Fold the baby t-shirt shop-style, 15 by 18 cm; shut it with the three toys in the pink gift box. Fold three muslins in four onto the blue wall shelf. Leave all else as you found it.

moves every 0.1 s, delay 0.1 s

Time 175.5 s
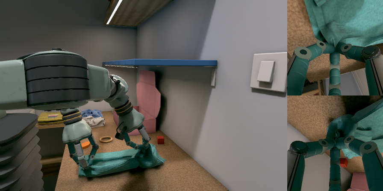C510 R500575404542589516439514578003t500490644i508504643m492505644e463509326 L452586389528596490571486569001t500509644i507495644m493495644e433525465

R494503517497498502500 L496500508498500498500
R494504517497499502500 L496500508498500498500
R494504517497499503500 L496501508498500498500
R494505517496499503500 L497502508497500499500
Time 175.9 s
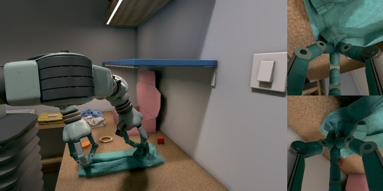C510 R498577410539591513438516577003t500490644i508504643m492505644e463509332 L451586392530595488571487569001t500509644i507495644m493495644e432526468

R494505517496499503500 L497502507497501499500
R494506516496499504500 L497502507
R495506515496499504500 L496501507498501498500
R495506514496498504500 L497502507498500499500
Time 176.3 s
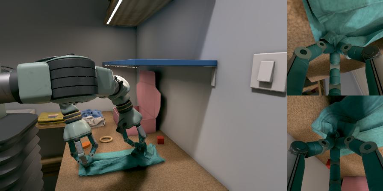C510 R496580416535593509436517575003t500490644i508504643m492505644e462510342 L450587395531594484572488569001t500509644i507495644m493495644e429528473

R495507513496499504500 L497503507497500499500
R496508513495499505500 L497503507
R496509513495499506500 L497503507498500500500
R496510512495499507500 L497503506498500500500
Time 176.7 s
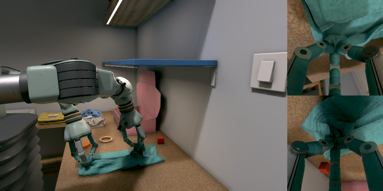C510 R494583421528596504433517573003t500490644i508504643m492505644e460512351 L449589397532593481571489569001t500509644i507495644m493495644e426530478

R496512511494500507500 L497504506497501500500
R497513511494500507500 L497505506
R497512510494500507500 L498505506498500500500
R497510508495499507500 L498504504498500500500
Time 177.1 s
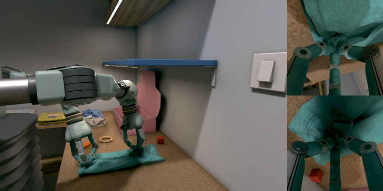C510 R493588426519598496432516571003t500490644i508504643m492505644e456516362 L448591400532592478572491569001t500509644i507495644m493495644e423533482

R497507505497499505500 L498503503
R498503503498500503500
R498501500
hold
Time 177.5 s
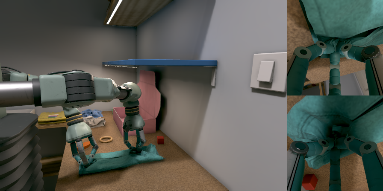C510 R493591428512599492430515570003t500490644i508504643m492505644e452519371 L448592401532592476572493569001t500509644i507495644m493495644e422535484

hold
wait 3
R499498497 L500499498
hold
hold
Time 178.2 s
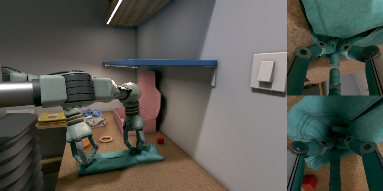C510 R493591428512599492430515570003t500490644i508504643m492505644e452520371 L448592401532592477572493569001t500509644i507495644m493495644e422535484

R499499498
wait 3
R499499499
hold
R498498500 Li478513482
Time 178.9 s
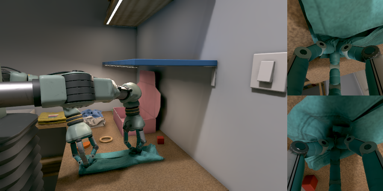C510 R493591428512599492430515570003t500490644i508504643m492505644e452520371 L448592401532592477572493569001t500509644i507495644m493495644e422535484

R498498500t500514492i481490487m519489487 Lt500487493i483511487m517510488
Rt500512493i484491489m516491489 Lt500490495i486509490m513508491
Rt500511495i486492491m515492491 L499498500t500491496i488508492m511508492
R498498499t500504498i493496496m507496496 Lt500497499i495504497m504503497
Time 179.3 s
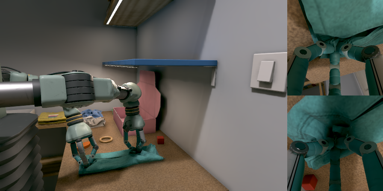C510 R493591428512599492430515570003t500490644i508504644m492505644e452520372 L448592401532592477572493569002t500510644i507495644m493495644e422535484

Rt500494502i504503502m496503502 L499498500t500506501i506498501m494497501
Rt500491503i508505503m492505503 Lt500509502i509495502m491495502
R499498499t500491502i509506503m491505503 L499498500t500510502i510495502m490495503
Rt500495501m494503502 Lt500505502i506496502m494497502
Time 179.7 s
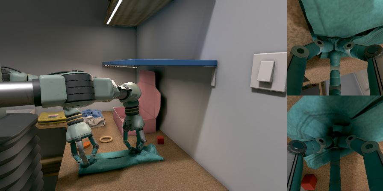C510 R493591429512599492430515570017t500482647i514508646m486508646e452520372 L448592401532592476572493569018t500518646i514492646m486492646e422535484

Rt500499500i503502500m498501500 Lt500501501i502499501m498499501
L499499499
Rt500498500i502501500m498501500 Lt500502500i502499500m498499500
hold
R498496498501500499500t500495500i504502500m496503500 L498496500t500505500i505497500m496497500
R498493497502500498500i503502500 L498493501500499501500i504498500m497498500
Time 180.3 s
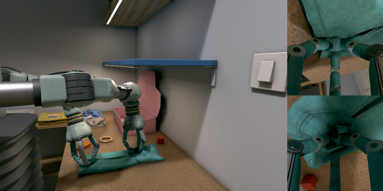C510 R493591429512599492430515570025t500480647i518510646m483510647e452520372 L448592402532592477572493569024t500520647i517490647m482490646e421535484

R498489495505499496500t500495500i505503500m495503500 L497487502500497502500t500505500i505497500m495497500
R496485494507499494500 L497483503500495503500
R496482490508499493500t500496500i504502500m496502500 L496480504501493504500t500504500i504498500m496498500
R494483487508500494500 L495481506501492505500
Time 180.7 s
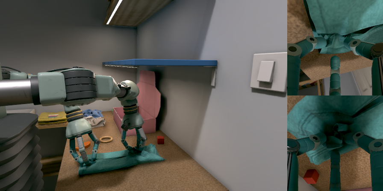C510 R492588428517598497430514570035t500474647i522513646m478513647e455517365 L447588403531593477570494571035t500526647i522487647m478487646e421532485

R493484480508500496500t500497500i503502500m497502500 L494482509501491506500t500503500i503498500m497498500
R491485472508501497500i502501500m498501500 L493484513501490507500m498499500
R489485465507501497500t500497500i502501500m497501500 L493484516501489508500t500503500i502499500m498499500
R487485461507501498500m498501500 L492485517501488508500
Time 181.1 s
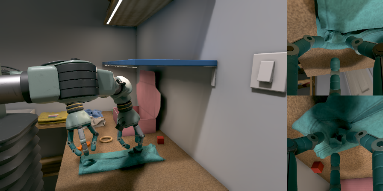C510 R490582421524597507431512572042t500471647i525515646m475515647e460512349 L445581407526595482561499579043t500529647i525485647m475485646e421527486

R485486460506502499500t500498500i502501500m498501500 L492486518501488508500t500503500i502499500m498499500
R483487461505502499500e502492453 L492487518501488508500
R481487466504503499500t500498500i502501500m498501500e499490460 L493488517501487508500t500502500i502499500m498499500
R480489472503503500500i502501500 L494489516501488507500m498499500e494489507
